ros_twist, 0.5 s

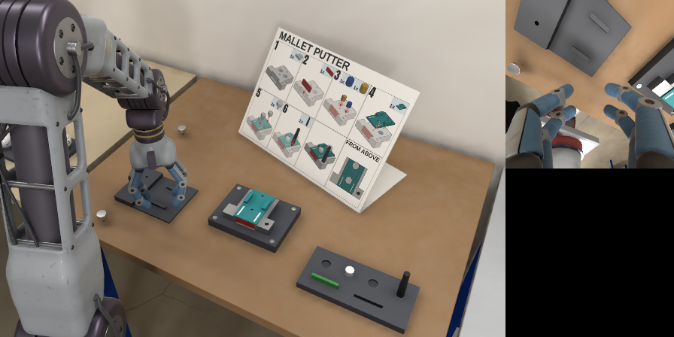R 666 120 89, -12 -11 -99, 60 -80 2, 44, tips 18 -30 147, 18 30 146, -18 29 147, -18 -29 147. Base. Camera 108 -421 842, 65 36 -67, 48 -88 -1

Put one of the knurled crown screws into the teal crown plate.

twist: {linear: {x: -0.099, y: 0.176, z: -0.009}, angular: {x: 0.04, y: -0.02, z: 0.63}}
gripper: {position: 0.044}
thumb: {thumb_x: 0.000, thumb_y: 0.000, thumb_z: 0.000}
index: {index_x: 0.000, index_y: 0.000, index_z: 0.000}
middle: {middle_x: 0.000, middle_y: 0.000, middle_z: 0.000}
ring: {ring_x: 0.000, ring_y: 0.000, ring_z: 0.000}
cmd_vel: {linear: {x: 0.000, y: 0.000}, angular: {z: 0.000}}
